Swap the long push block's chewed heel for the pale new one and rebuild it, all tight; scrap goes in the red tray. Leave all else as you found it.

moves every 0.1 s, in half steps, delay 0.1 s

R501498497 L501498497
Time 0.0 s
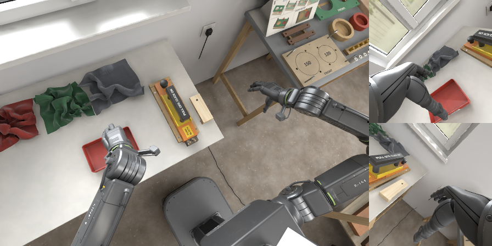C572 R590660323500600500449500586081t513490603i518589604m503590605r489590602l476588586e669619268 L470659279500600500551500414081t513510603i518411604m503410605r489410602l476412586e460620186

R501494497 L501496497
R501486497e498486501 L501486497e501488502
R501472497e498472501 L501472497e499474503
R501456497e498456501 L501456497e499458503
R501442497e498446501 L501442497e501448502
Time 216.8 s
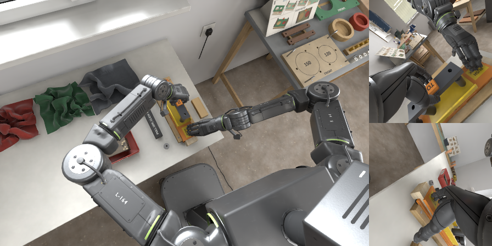C572 R543704304478592533412497452081t512490603i518591603m503589605r489590602l476588586e640641320 L517686326502600500407502462028t512482604i517441605m503442605r490443602l477445592e456632257

Ri508500499 L499524496
hold
hold
hold
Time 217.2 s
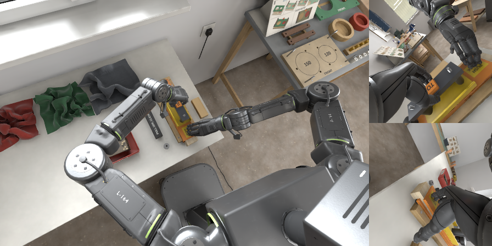C572 R543704304478592533412497452081t512490603i518591603m503589605r489590602l476588586e640641320 L517690326502600500407502462028t512482604i517441605m503442605r490443602l477445592e456633257

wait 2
L499502498t501478494i500512497m500508497r500503499
Lt500492499i500504499m500503499r500501500
Lt500501500i500499500m500499500r500499500l500499500
Lt500501500i500499500l500498500
Ri508499499 L499500498t500501500i500498500m500498500r500498500l500497500
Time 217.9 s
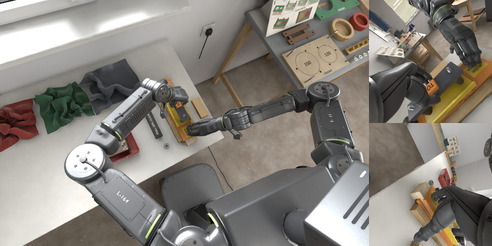C572 R543704304479592533412497452081t512490603i518591603m503589605r489590602l476588586e640641320 L517690326502600500407502462031t512484604i517440605m503441606r490443602l477445592e456633257

Rm500500501 L499500498t500502500i500498500m500497500r500497500l500497500
Lt500505500i500495500m500494500r500493500l500493500
Lt500504500i500495500r500493500l500490500
Lt500501500i500498500
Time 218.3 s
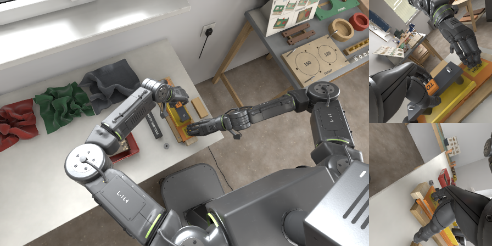C572 R543704304478592533412497452081t512490603i518591603m503590605r489590602l476588586e640641320 L517690326502600500407502462037t512487604i517437605m503437606r490439602l477440592e456633257

hold
hold
Lt500499500m501500500
L499496498
L499484498
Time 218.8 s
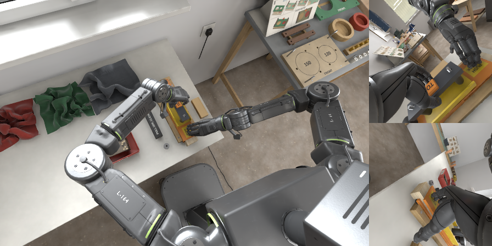C572 R543704304478592533412497452081t512490603i518591603m503590605r489590602l476588586e640641320 L517690326502600500407502462041t512488604i517435605m503434606r490434602l477432592e456633257

Rm500500499 L496466498
L482444495500498500500
L463432491
L427446483500494500500
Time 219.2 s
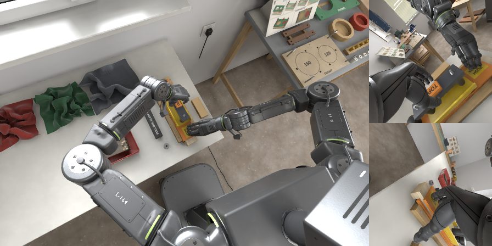C572 R543704304478592533412497452081t512490603i518591603m503590605r489590602l476588586e640641320 L516685326502600500408502462040t512487604i517435605m504434606r490434602l477432592e455631257

Rm500500501 L396470477498494501500
L375500474498492501500e464494438
L367524473499492503500e468502437
Ri507499500 L369546471501492502500e474510443
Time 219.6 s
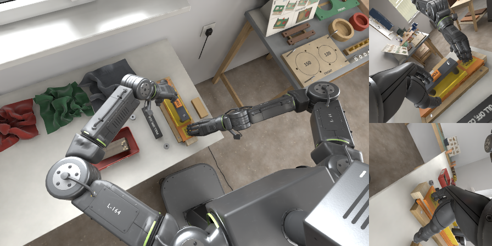C572 R543704304479592533412497452081t512490603i518591603m503590605r489590602l476588586e640641320 L501680323501600500409501459040t512487604i517435605m504434606r490434602l477432592e450629249

L371560472499492503500
L375570474499492503500
L383578474499492503500
L400586479
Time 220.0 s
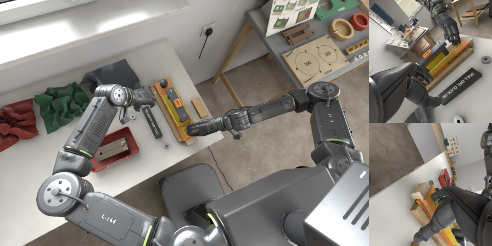C572 R543704304478592533412497452081t512490603i518591603m503590606r489590602l476588586e640641320 L481689319501600500411501455040t512487604i517435605m504434606r490434602l477432592e446631240

L423590481501494502500
L452578489
L474562493
Ri508500499 L491540497
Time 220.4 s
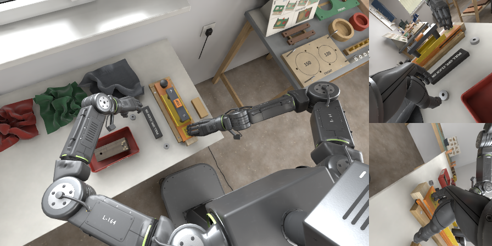C572 R543704304478592533412497452081t512490603i518591603m503590606r489590602l476588586e640641320 L469702317500600500412500452040t512487604i517435605m504434606r490434602l477432592e447636237

hold
L501510497
hold
Ri508500499
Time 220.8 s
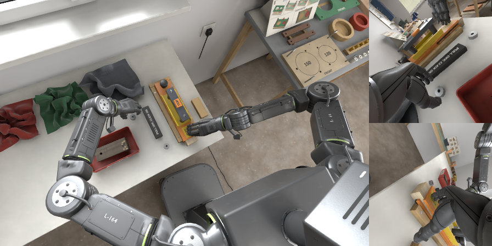C572 R543704304478592533412497452081t512490603i518591603m503590606r489590602l476588586e640641320 L469706317500600500412500452040t512487604i517435605m504434606r490434602l477432592e447639238

Ri508500499 L500500500
Ri508500499
hold
L499500498500498500500
L501500497500492500500
L501498497500484500500
Ri508501499 L501498497500474500500e491488487
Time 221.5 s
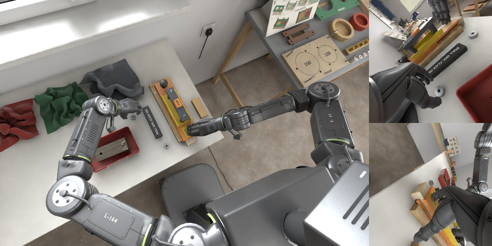C572 R543704304478592533412497452081t512490603i518591603m503590606r489590602l476588586e640641320 L469707317500600500413500451040t512487604i517435605m504434606r490434602l477432592e447639238

L499498498500464500500
L500500500500456500500
L500500500500450500500
L502500499500448500500
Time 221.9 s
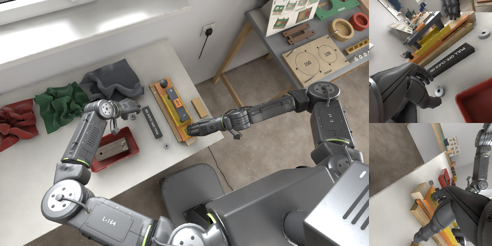C572 R543704304478592533412497452081t512490603i518591603m503590605r489590602l476588586e640641320 L469707317500600500422500437040t512487604i517435605m504434606r490434602l477432592e446637235

L502498499502448499500
L501498497502448499500
Rm500500499 L501498497502448499500
L501500497500450500500
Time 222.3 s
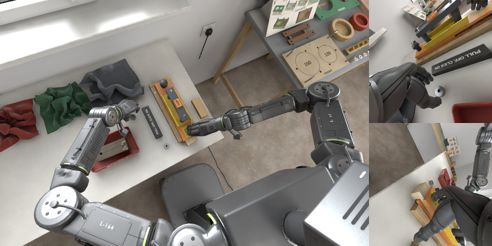C572 R543704304478592533412497452081t512490603i518591603m503590605r489590602l476588586e640641320 L469707317499600500443499418040t512487604i517435605m504434606r490434602l477432592e444635231

L502500499499454498500e496486498
L502498499501464497500
L500498500502472499500
Rm500500501
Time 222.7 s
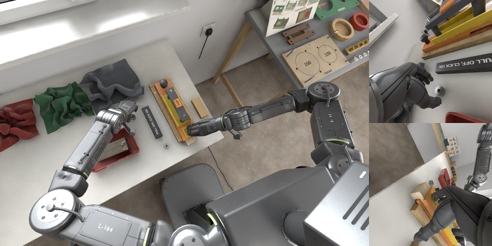C572 R543704304479592533412497452081t512490603i518591603m503590605r489590602l476588586e640641320 L469707317500600499465499406040t512487604i517435605m504434606r490434602l477432592e443633230

hold
L502500499500496500500
hold
hold
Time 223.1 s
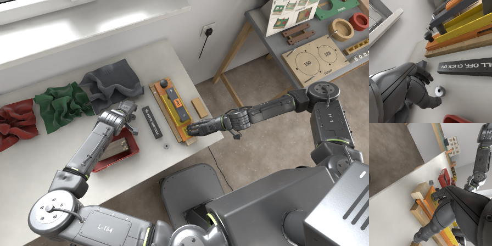C572 R543704304479592533412497452081t512490603i518591603m503590605r489590602l476588586e640641320 L469707317500600500472500404040t512487604i517435605m504434606r490434602l477432592e443632229

hold
L499498498
hold
Ri508500499 L499502498t500497500i500503500m500503500r500503500l500502500
Ri508500499 L499516498t500496500i500502500m500502500r500505500l500504500
Ri508500499 L501532497t501487498i500506499m500504499r500504500
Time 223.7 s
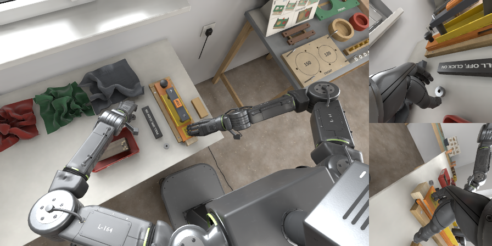C572 R543704304479592533412497452081t512490603i518591603m503590605r489590602l476588586e640641320 L469706317500600500472500404039t512487604i517435605m504435606r490434602l477433592e443632229

Ri508500499 L501542497t500499500i500501500m500501500
Rm501499499 L500542500t501490498i500506499m500504499
L500530500t500503501i500500501m500501500
hold
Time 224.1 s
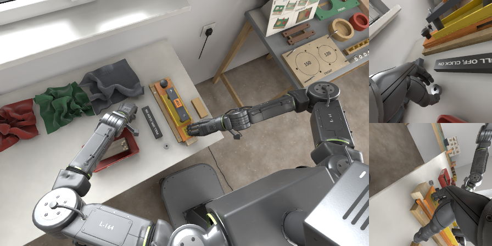C572 R543704304479592533412497452081t512490603i518591603m503589605r489590602l476588586e640641320 L469712317500600500472500404028t513479604i517440605m504438605r490438602l477436592e444635230

Rm500501500 Lt499505501
Li500499500
Lt500501500
hold
hold
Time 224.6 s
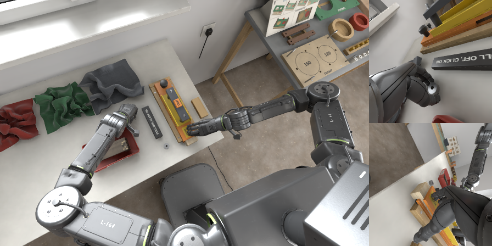C572 R543704304479592533412497452081t512490603i518591603m504590605r489590602l476588586e640641320 L469714317500600500472500404031t513482605i517439606m504439605r490438602l477436592e444636231

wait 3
Lt500498500i500503500m500501500r500502500l500501500
Lt500495500i500506500m500505500r500505500l500504500
Lt500495500i500506500r500505500
Lt500495500i500506500m500505500r500505500l500504500
Ri508500499 Lt500495500m500505500r500505500l500505500
Ri508500499 Lt500501500i500501499m500505500r500505500l500505500
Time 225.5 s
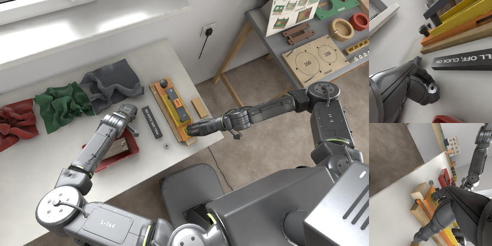C572 R543704304479592533412497452081t512490603i518591603m504590605r489590602l476588586e640641320 L469714317500600500472500404021t513478605i517444606m504444605r490444602l477440592e444636231

Ri508500499 Lm500503500r500505500l500505500
Ri508500499 Lt500493499i500505499m500500499r500505500l500507500
Ri508500499 Lt501487497i500508499m500500499
Ri508500499 Li500507499
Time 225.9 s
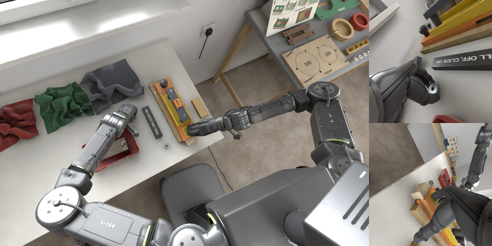C572 R543704304479592533412497452081t512490603i518591603m504590605r489590602l476588586e640641320 L469714317500600500472500404020t513479605i517445605m504447605r490450602l477447592e444636231

hold
Lt501490498i500508498m500502500
hold
L502488499m500502499
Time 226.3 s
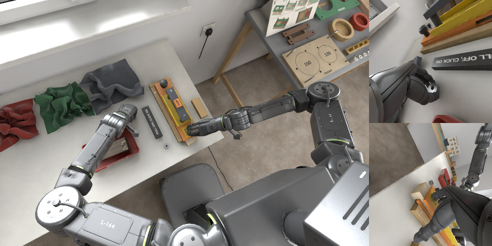C572 R543704304479592533412497452081t512490603i518591603m504590605r489590602l476588586e640641320 L469714317500600500472500404019t512477605i518445606m504446605r490452602l477451592e444636231

L502472499t502489497
L503444501500502500500
L507418503i499509497
L525402512500510500500
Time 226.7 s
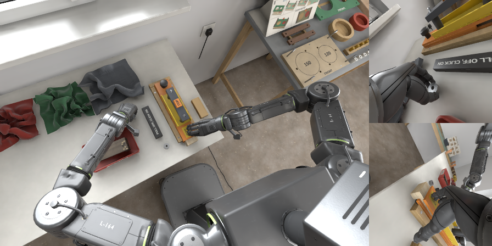C572 R543704304478592533412497452081t512490603i518591603m504590605r489590602l476588586e640641320 L469711317500600500472500404018t512476605i519445606m504446605r490452602l477451592e444635230

L544396524500518500500e497458521
L567400537499526498500t502488496i499510497m500502499
Ri508501499 L583406546499532498500t502487496
L593414551500534500500
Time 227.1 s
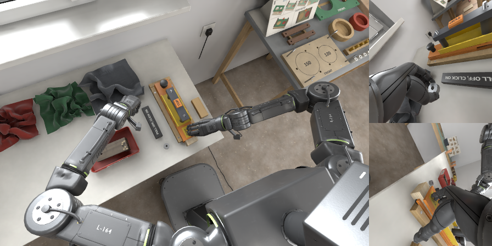C572 R543704304479592533412497452081t512490603i518591603m504590605r489590602l476588586e640641320 L474695320500600500465500406018t512477605i518445606m504446605r490452602l477451592e443629231

L600422554500536500500
L607436557500540500500
L611452559500542500500
L609468557501542497500
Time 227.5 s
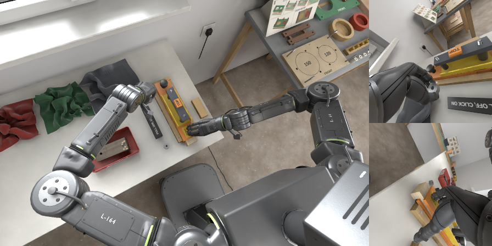C572 R543704304479592533412497452081t512490603i518591603m504590605r489590602l476588586e640641320 L489683328500600500448499415018t512476604i518445606m504446605r490452602l477451592e446625243

Ri508500499 L602484553502538499500e553502587
Ri508500499 L580500541502530499500
L554512527502520499500
L528514513
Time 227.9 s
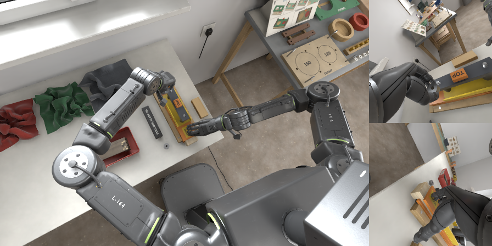C572 R543704304479592533412497452081t512490603i518592603m504590605r489590602l476588586e640641320 L505679337500600500431500428018t512476604i518445606m504446605r490452602l477451592e454626256

L512512504
hold
hold
L499500498500500500500
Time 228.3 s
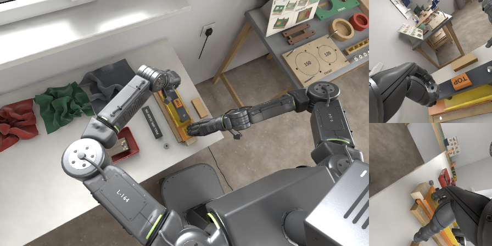C572 R543704304479592533412497452081t512490603i518592603m504590605r489590602l476588586e640641320 L509681339500600500428500431018t512476604i518445606m504446605r490452602l477451592e457627259

hold
Ri508499499
Lt503488497i499511497m500502500
hold
hold
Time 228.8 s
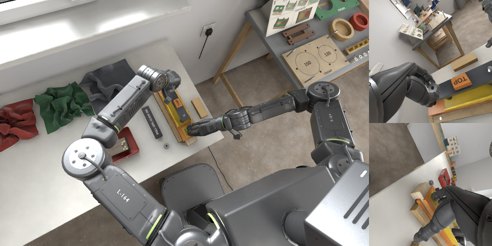C572 R543704304479592533412497452081t512490603i518591603m504590605r489590602l476588586e640641320 L509682339500600500428500431018t513476604i518445606m504446605r490452602l477451592e457627260

L499500498
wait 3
Ri508499500
Ri508499500
Ri508499500 L497504499
L498508501
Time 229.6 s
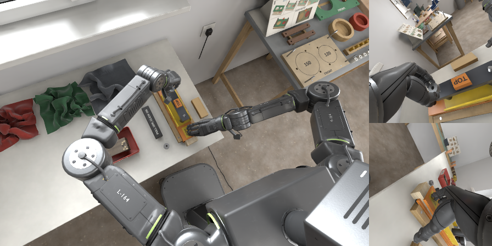C572 R543704304478592533412497452081t512490603i518591603m504590605r489590602l476588586e640641320 L509682339500600500428500431018t514477604i518445606m503447605r490452602l477451592e457627260

L498512501
L498510501t501488497
hold
L496504501
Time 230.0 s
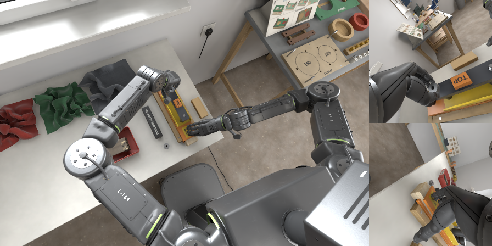C572 R543704304478592533412497452081t512490603i518591603m504590605r489590602l476588586e640641320 L509683340500600500428500431018t513477604i518445606m503447605r490452602l477451592e457628260

L496502498
L497500495
L500500493
Ri508499500 L502500492
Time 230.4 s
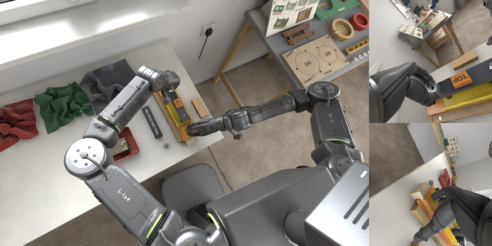C572 R543704304478592533412497452081t512490603i518591603m504590605r489590602l476588586e640641320 L509684340500600500428500431018t513477604i518445606m503447605r490452602l477451592e457628260

Ri508499500 L504500495
L504500499
L502500503
L498500504
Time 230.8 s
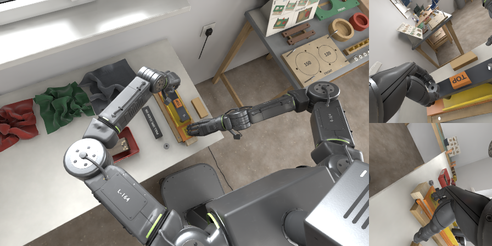C572 R543704304478592533412497452081t512490603i518591603m504590605r489590602l476588586e640641320 L509684339500600500428500431018t513477604i518445606m503447605r490452602l477451592e457628260

L498500501
L498502497
hold
hold
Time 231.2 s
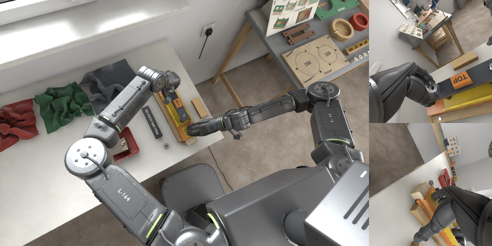C572 R543704304478592533412497452081t512490603i518591603m504590605r489590602l476588586e640641320 L509684340500600500428500431018t513477605i518446606m503447605r490452602l477451592e457629260

hold
hold
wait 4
L499502498500514500500t500492498i499508498m500501500
L497504499500530500500t500498500i500502500m500501500
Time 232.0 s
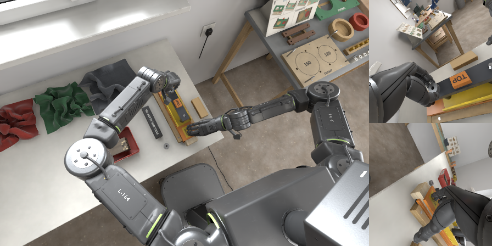C572 R543704304478592533412497452081t512490603i518591603m504590605r489590602l476588586e640641320 L509684340500600500428500431018t513477605i518446606m503447605r490452602l477451592e457629260

L488506518500542500500t500501500i500499500m500499500r500499500l500499500
L480504528500544500500
L478502500500534500500r500499500l500499500
L487500458e480500477
